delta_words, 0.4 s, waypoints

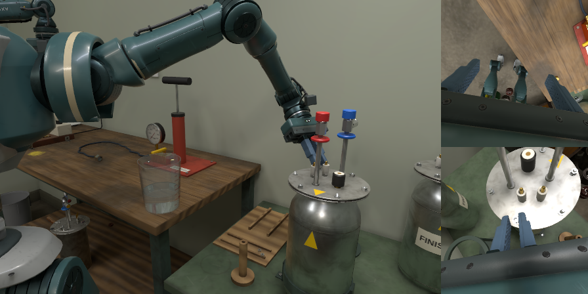R 248 247 688, 27 72 -63, -91 -2 -42, 15. L -549 55 981, 0 100 0, 99 0 11, 110. Base. Camera 1231, 0 29 96, 100 0 0

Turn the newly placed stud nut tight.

R near 16 tipaway 0 close 1 L right 1 down 1 away 1 tipaway 0 B500500500
